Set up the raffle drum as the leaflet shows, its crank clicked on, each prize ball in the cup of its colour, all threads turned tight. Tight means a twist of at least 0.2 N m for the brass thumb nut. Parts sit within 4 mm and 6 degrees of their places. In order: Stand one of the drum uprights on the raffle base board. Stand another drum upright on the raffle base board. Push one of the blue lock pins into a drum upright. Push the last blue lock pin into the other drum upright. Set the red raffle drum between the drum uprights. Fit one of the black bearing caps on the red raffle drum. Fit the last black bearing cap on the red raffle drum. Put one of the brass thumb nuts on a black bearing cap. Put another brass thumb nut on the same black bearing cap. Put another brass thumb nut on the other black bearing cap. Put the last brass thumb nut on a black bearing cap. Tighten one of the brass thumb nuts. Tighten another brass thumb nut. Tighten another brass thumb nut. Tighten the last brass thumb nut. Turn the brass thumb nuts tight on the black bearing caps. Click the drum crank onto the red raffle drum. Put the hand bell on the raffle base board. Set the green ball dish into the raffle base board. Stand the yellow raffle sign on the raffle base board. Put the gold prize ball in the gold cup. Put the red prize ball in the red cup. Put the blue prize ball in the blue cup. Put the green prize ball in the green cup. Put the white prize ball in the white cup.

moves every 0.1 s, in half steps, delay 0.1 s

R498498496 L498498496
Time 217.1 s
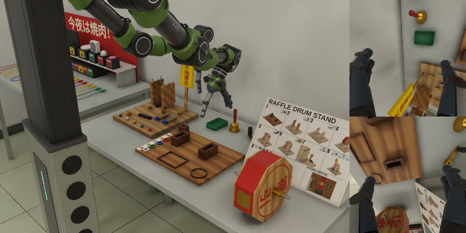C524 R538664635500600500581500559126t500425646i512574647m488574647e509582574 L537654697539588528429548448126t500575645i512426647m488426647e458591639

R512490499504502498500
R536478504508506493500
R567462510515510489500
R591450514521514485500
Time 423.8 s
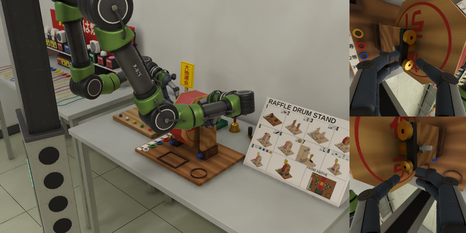C524 R524663612455576547553564445030t500476645i512523647m488523647e483620535 L492663652544577454553436445030t500524645i512477647m488477647e405627619

R514496555 L484498441
R460498509 L535498488
R423500463 L570500533
R417500429 L579498569
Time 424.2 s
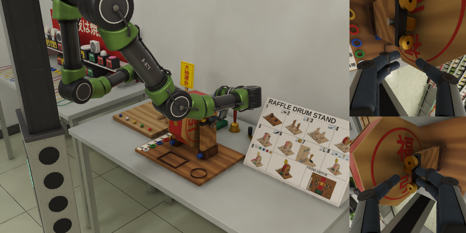C524 R529662622455577546553564445030t500476645i512523647m488523647e491615542 L487663642544577454553436445030t500524645i512477647m488477647e398627611

R434500418 L561498580
R480500445m500496500 L516498553
R529500484 L467498514
R570498533 L425498463
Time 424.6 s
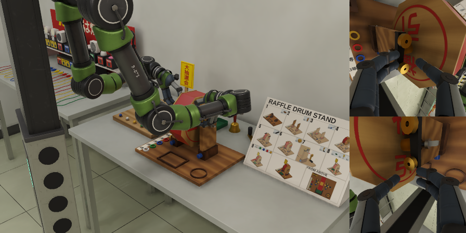C524 R519662611456577546554564445030t500476645i512524647m488524647e479622533 L497663654544577453553436445030t500524645i512477647m488476647e408627623

R583498569 L415498427
R555498575 L441498422
R514496555 L482498439
R460498509 L535498488
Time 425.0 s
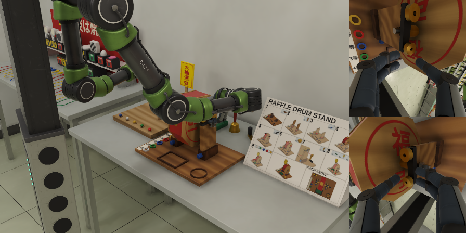C524 R531662619455577546553564445030t500476645i512523647m488523647e492615541 L486663645545577454553436445030t500524645i512477647m488477647e399627612

R423498463 L572500533
R415500429 L579500569
R434500418 L561498580
R480502445m500495499 L516498553
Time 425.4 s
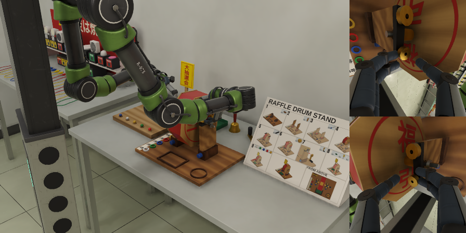C524 R523662617456577546554564445032t500476645i512523647m488527647e484620537 L494663647544577454554436445032t500524645i512473647m488477647e403627617

R529502484m500498499 L467498514
R570498533 L425500463
R583498569 L415498427
R555496573 L441498422
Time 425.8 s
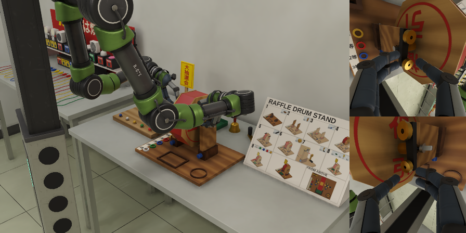C524 R524663612455577546553564445029t500476645i512523647m488522646e483620535 L492663652544577454553436445030t500524645i512477647m488477647e405627619

R514496555 L484498441
R460498509 L535498488
R424498465 L572498533
R417500429 L579498569
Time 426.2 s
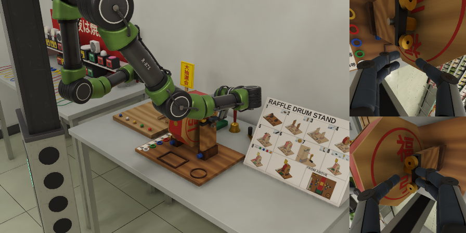C524 R529662622455577546553564445029t500476645i512523647m488522646e491615542 L487663642544577454553436445030t500524645i512477647m488477647e398627611

R434500418 L561498580
R480502445m500496500 L516498553
R529500484 L465498514
R570498533 L425500463
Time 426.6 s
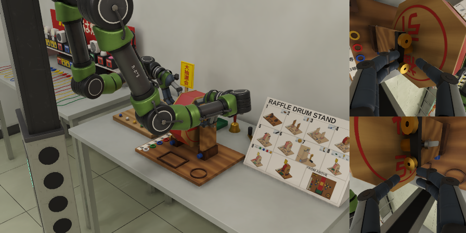C524 R519663611456577546554564445030t500476645i512524647m488523646e479622533 L497662654544577453553436445030t500524645i512476647m488476647e408627623

R583498567 L415500427
R555498573 L443498422
R514496555 L484498439
R458498509 L535498488
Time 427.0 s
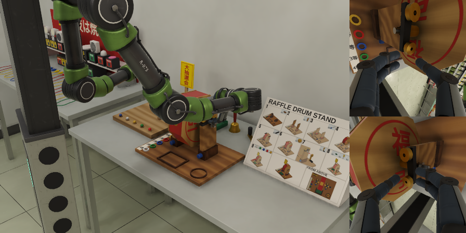C524 R531662619455577546553564445030t500476645i512523647m488523646e492615541 L486663645545577454553436445030t500524645i512477647m488477647e399627612

R424498465 L570500533
R417500429 L579498569
R434500418 L561498580
R480502445 L516498553
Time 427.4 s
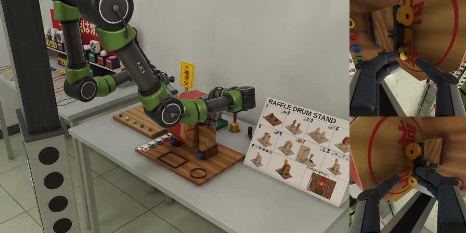C524 R523662617456577546554564445032t500476645i512523647m488527647e484620537 L494663647544577454554436445032t500524645i512473647m488477647e403627617

R529500484 L467498514
R570498533 L425498463
R583498569 L415498427
R555498573 L441498422
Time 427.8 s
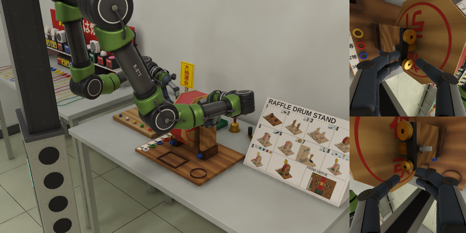C524 R524663612455577546553564445030t500476645i512523647m488523647e483620535 L492663652544577454553436445030t500524645i512477647m488477647e405627619

R514496555 L482498439
R460498509 L535500488
R424498465 L572500533
R417500429 L579498569
